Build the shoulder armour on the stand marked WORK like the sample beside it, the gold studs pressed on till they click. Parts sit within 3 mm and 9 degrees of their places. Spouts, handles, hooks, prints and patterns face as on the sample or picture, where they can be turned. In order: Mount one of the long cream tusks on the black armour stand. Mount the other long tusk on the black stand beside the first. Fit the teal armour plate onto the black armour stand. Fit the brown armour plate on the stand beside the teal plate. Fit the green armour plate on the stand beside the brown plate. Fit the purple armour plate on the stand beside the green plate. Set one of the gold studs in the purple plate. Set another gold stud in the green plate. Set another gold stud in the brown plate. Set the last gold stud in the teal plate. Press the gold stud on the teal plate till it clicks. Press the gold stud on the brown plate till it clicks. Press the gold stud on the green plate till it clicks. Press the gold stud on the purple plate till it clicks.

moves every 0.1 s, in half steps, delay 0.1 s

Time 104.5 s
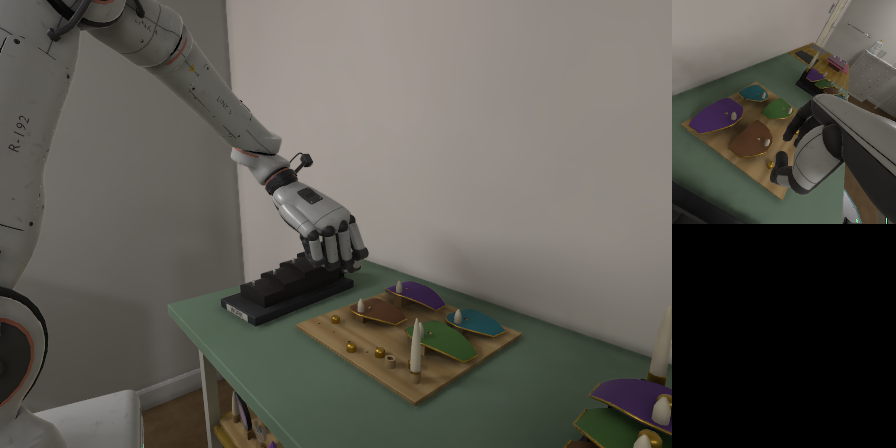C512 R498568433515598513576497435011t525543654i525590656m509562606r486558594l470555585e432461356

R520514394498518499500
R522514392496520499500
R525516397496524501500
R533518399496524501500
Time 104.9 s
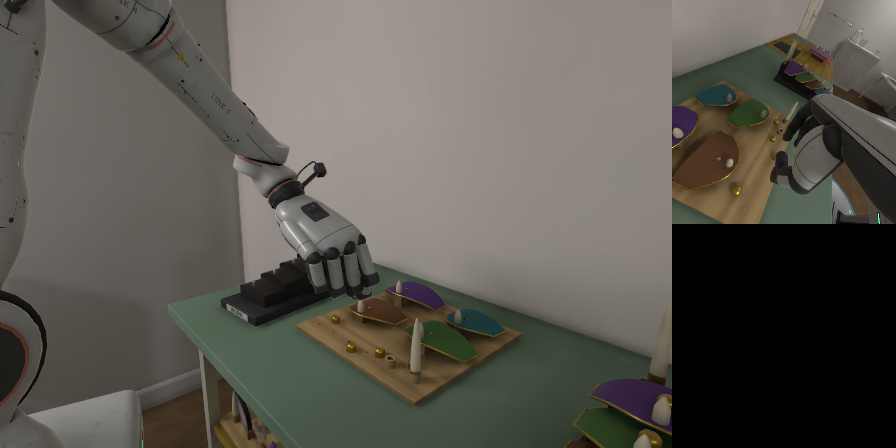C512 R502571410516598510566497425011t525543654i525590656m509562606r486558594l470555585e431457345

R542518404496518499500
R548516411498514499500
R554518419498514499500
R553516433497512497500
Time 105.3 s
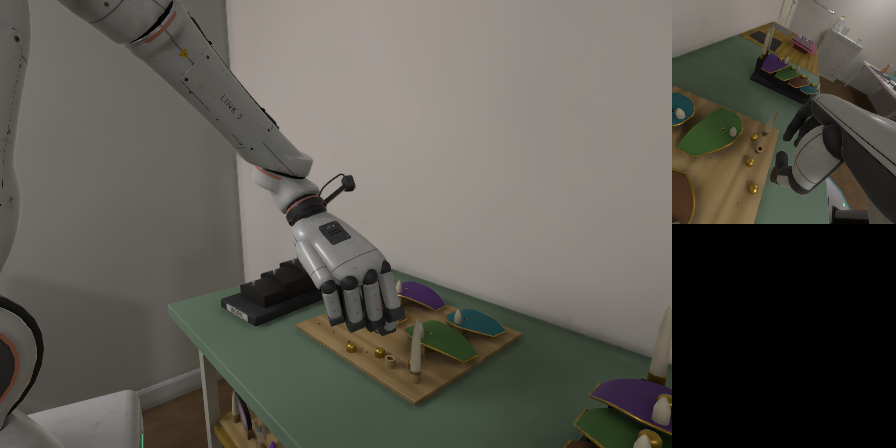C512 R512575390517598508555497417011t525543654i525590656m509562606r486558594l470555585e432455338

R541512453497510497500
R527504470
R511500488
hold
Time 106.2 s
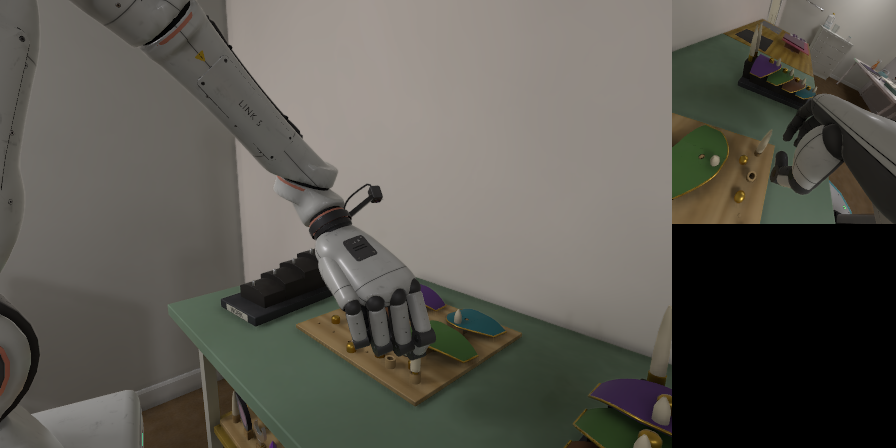C512 R520578381518598505550495414011t525543654i525590656m509562606r486558594l470555585e435456338

hold
hold
hold
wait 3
R509506504
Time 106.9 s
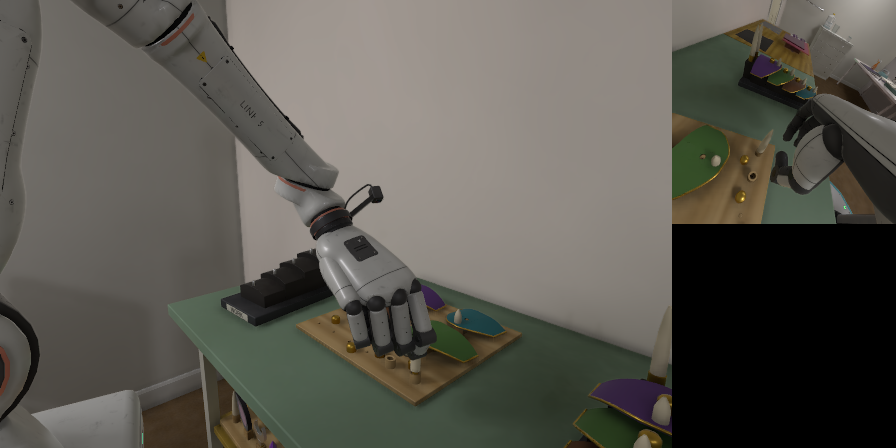C512 R520578381518598505550495414011t525543654i525590656m509562606r486558594l470555585e436456338

R518514509502502501500
R524518510
R526518511
R524514512
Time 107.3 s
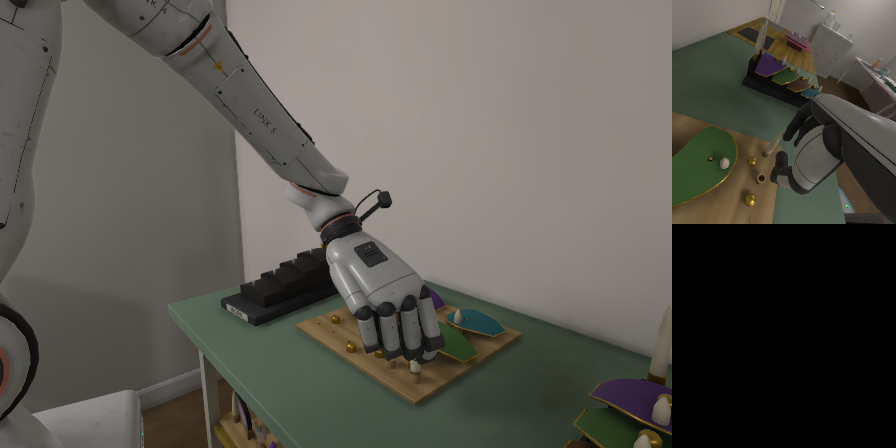C512 R524581384518598506550496413011t525543654i525590656m509562606r486558594l470555585e439457342

R520510509500500500500
R511504505
hold
hold
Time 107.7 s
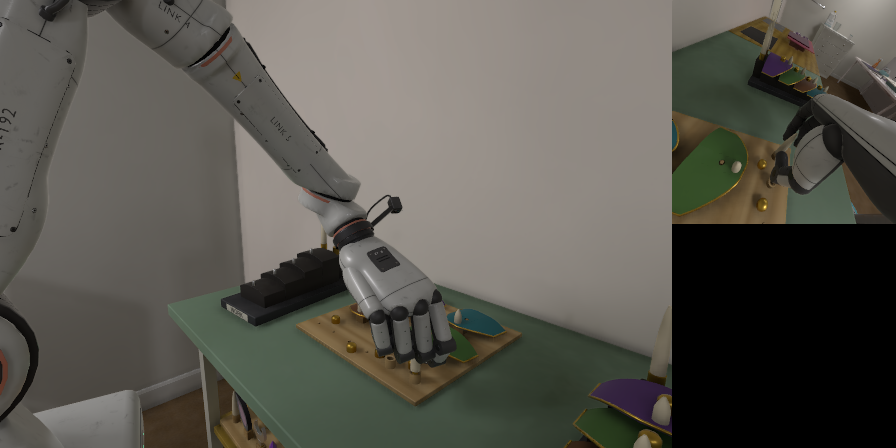C512 R528583386517598505549496413011t525543654i525590656m509562606r486558594l470555585e443459345

hold
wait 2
R499496498
hold
R499498498
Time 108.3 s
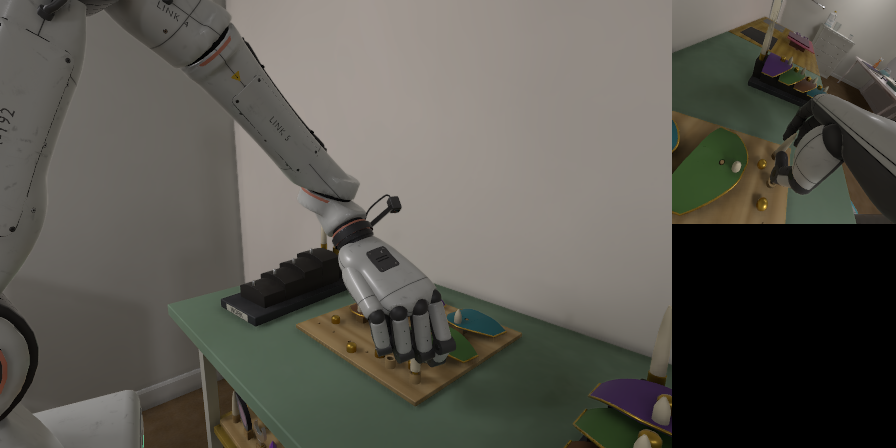C512 R528583386518598505550496413011t525543654i525590656m509562606r486558594l470555585e443459345

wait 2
Rt500503500i500497500
Rt500505500i500495500
hold
Rt500503500i501495500
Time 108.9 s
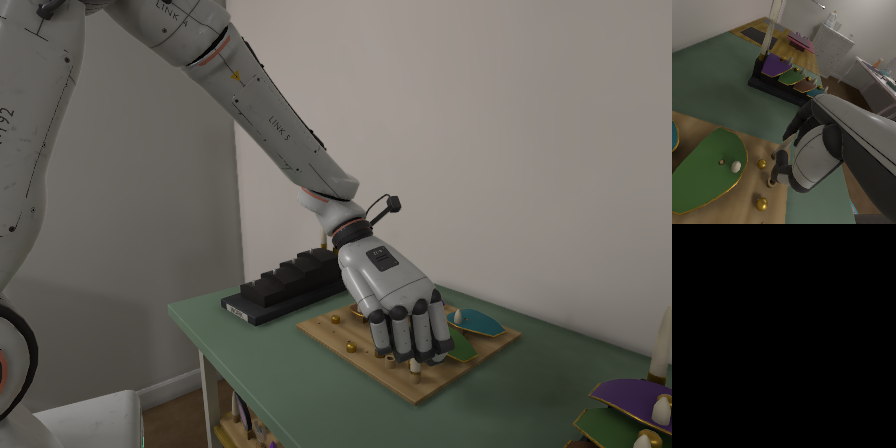C512 R527583386518598505550496413006t525547654i525586657m509562606r486558594l470555585e442459345

Rt500502500i501495500
Rt500502500i501495500
Rt499503500i500495500
Rt500499500i500499500
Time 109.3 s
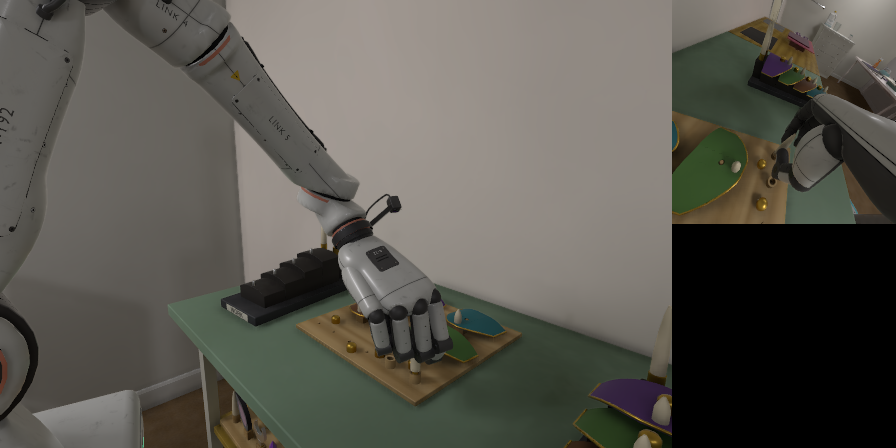C512 R527583386518598505550496413001t525549655i526581657m509562606r486558594l470555585e443459345

Rt501504497i501495497m500500498r500500498l500501498
Rt502510495i502490494m500499495r500500496l501500496
Rt502514493i503487492r500500496l501501496
Rm500500495r500500496l501501496
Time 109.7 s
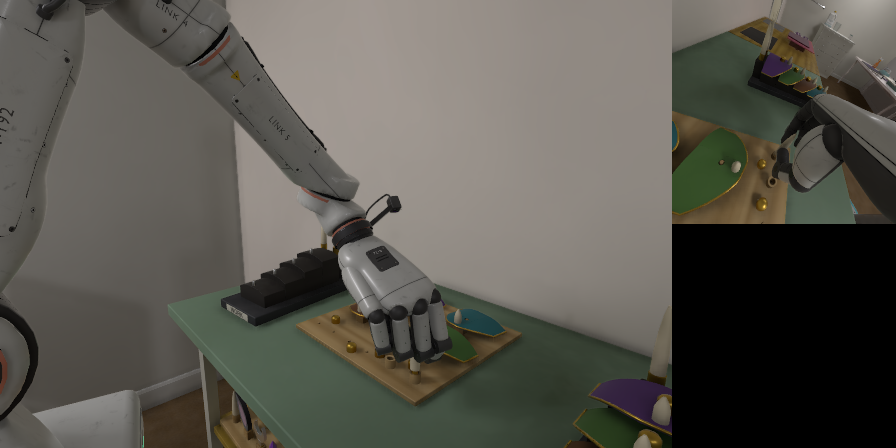C512 R527583386518598505550496413000t525550654i526579656m509561602r486557591l470556582e442459345

Rt501514494i502487493m500500495r500500496l501501496
Ri501487494r500501496
Rm500500496r500501496l500501497
R499496498m500500496r500501496l500501497
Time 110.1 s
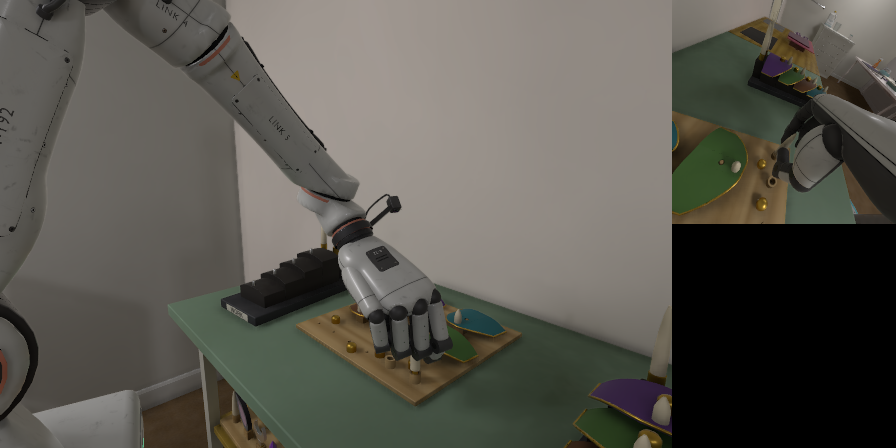C512 R527583386518598505550496413000t524551654i527579656m509561597r486558586l470557577e443459345

R499482498
R498464499t502514494i502487493m500500496r500501496l500501497
R499450504
R495448513500498500500m500501497r499501497l500501498
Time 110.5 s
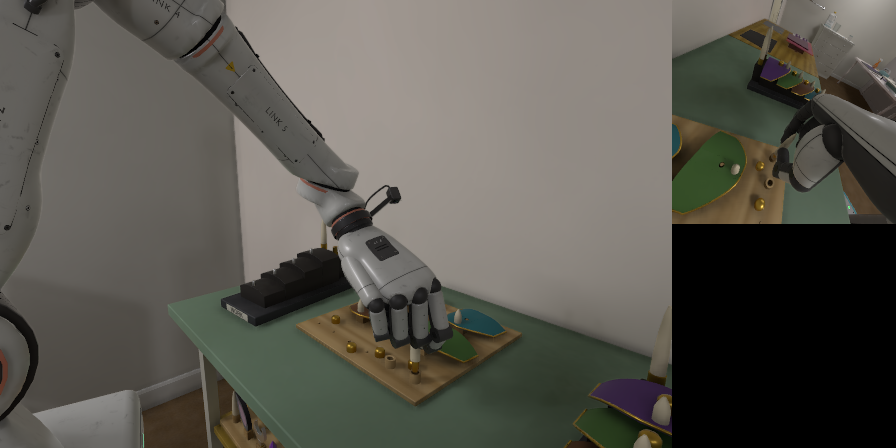C512 R527578386518598506550496413000t524551654i527579656m509562592r486559582l469558574e441458343

R485454540500492500500
R478468567499484502500m500502498r499502499l500501499
R473476586499482502500
R469480593500482500500
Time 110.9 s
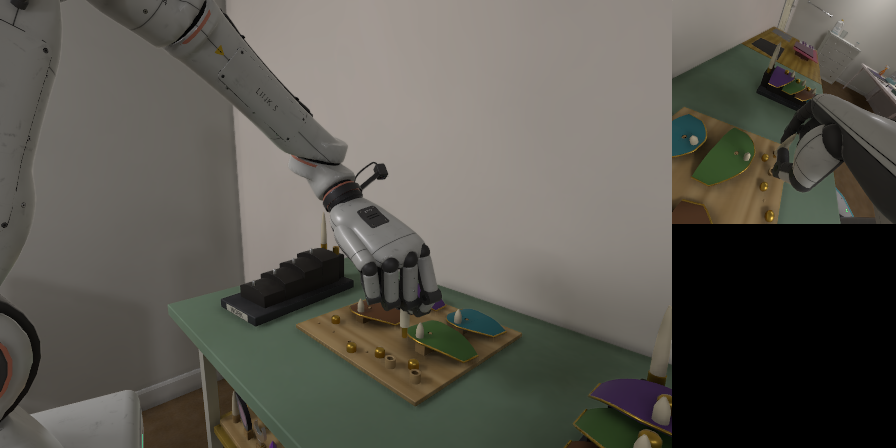C512 R524569397517598507557496418000t524551654i527579656m509563589r485560580l469560572e438457343

R469482595502478501500
R468480597502474501500
R470482598502474501500
R470482598502476501500
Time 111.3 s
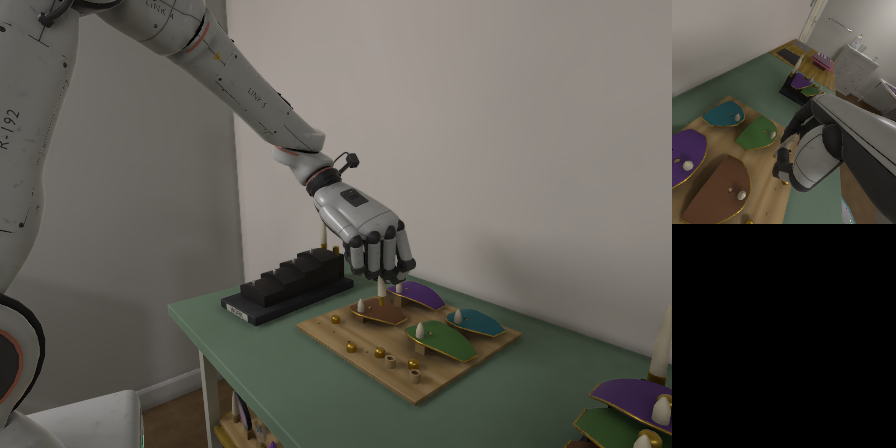C512 R517565419516598509569495428000t524551654i527579656m509564589r485561580l468560572e437459349

R468484599502476501500
R468482599502476501500
R468482599504478501500
R471482596504478501500
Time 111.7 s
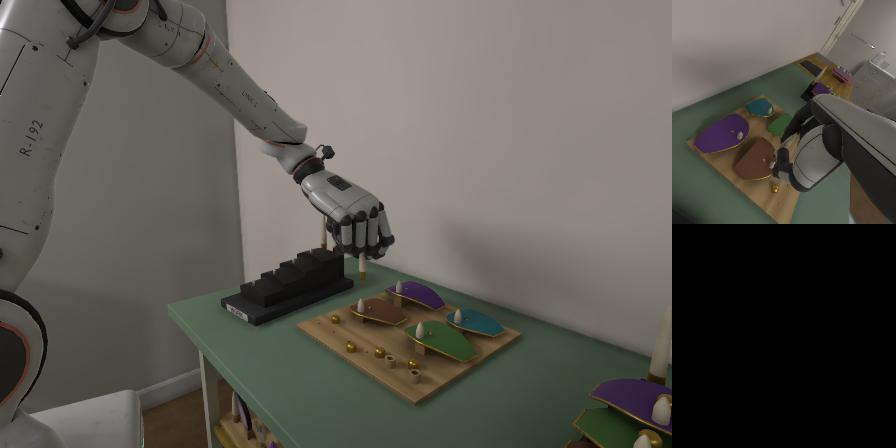C512 R510562441514598511581495441000t524551654i527579656m509564589r485561580l468560572e436463358

R471482596502474501500
R468482599502470501500
R468484599504474501500
R471484596504478501500
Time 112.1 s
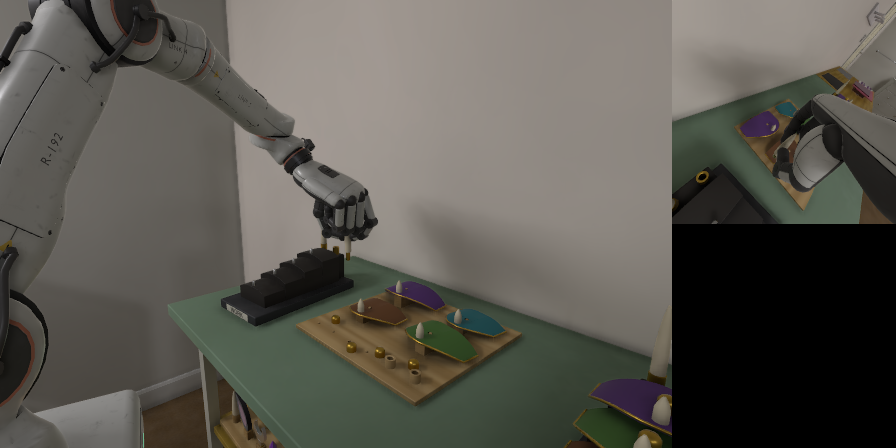C512 R502558463511599513591496458000t524551654i527579656m509564589r485561580l468560572e435468367

R471486594502480501500
R473488588502482501500
R480492569504486501500
R488492546504490501500
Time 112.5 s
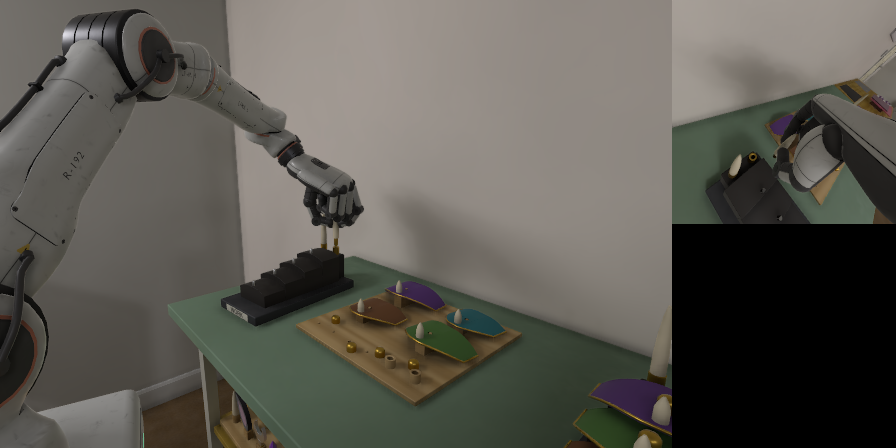C512 R496556483508599514596496471000t524551654i527579656m509564589r485561580l468560572e435476378

R494494521
Rt503514494
hold
hold
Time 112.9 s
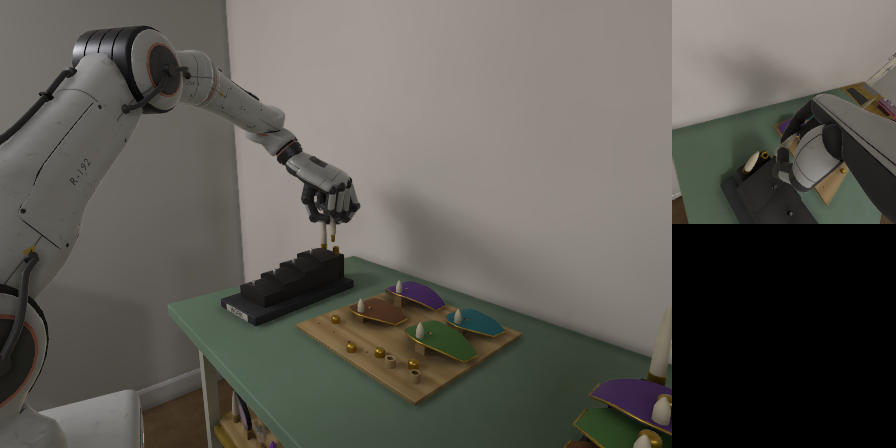C512 R494555488507599515596497474000t525551654i527579656m509564589r485561580l468560572e435480382

hold
hold
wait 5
R504502509
R507508520501500498500
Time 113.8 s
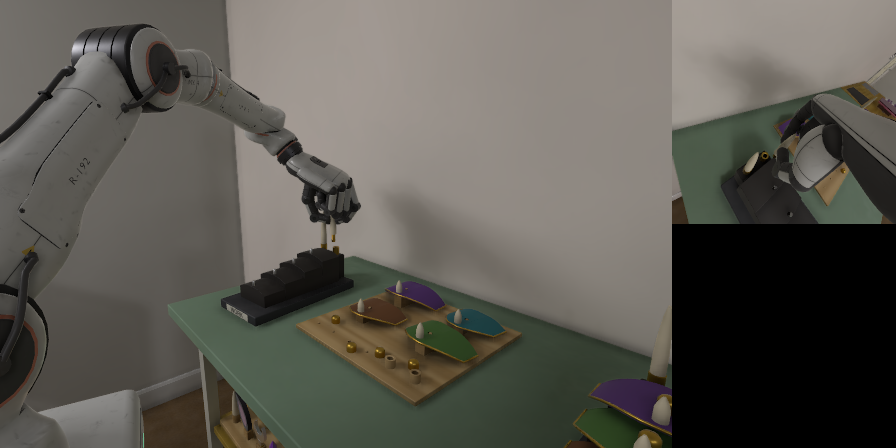C512 R495556488507599516596497474000t525551654i527579656m509564589r485561580l468560572e435480381

R506516518
R503516511
R501514504
R500514500
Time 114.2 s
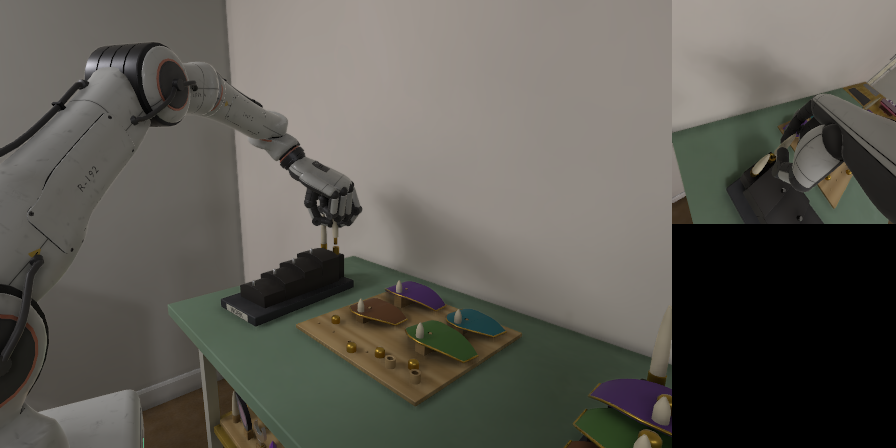C512 R496559492508599515596496474000t525551654i527579656m509564589r485561580l468560572e436484385

R499516498
R499514496
R499508496
hold
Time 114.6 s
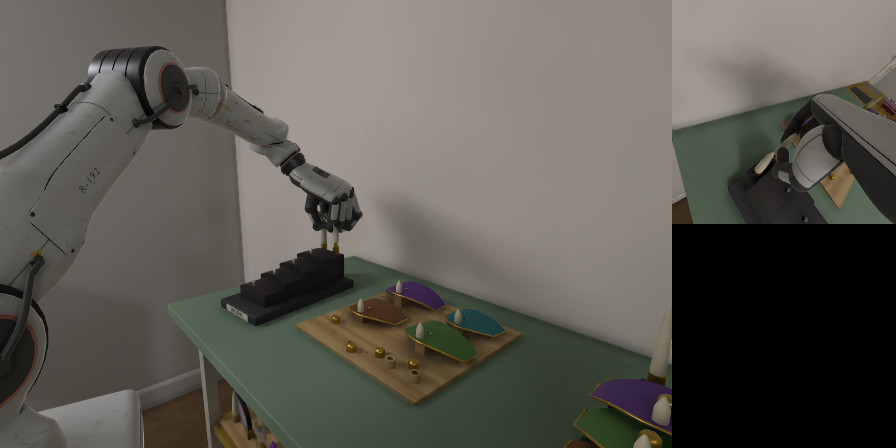C512 R496562492508598516596496474000t525551654i527579656m509564589r485561580l468560572e436485386

hold
hold
R499508498
R499514498
R501518498
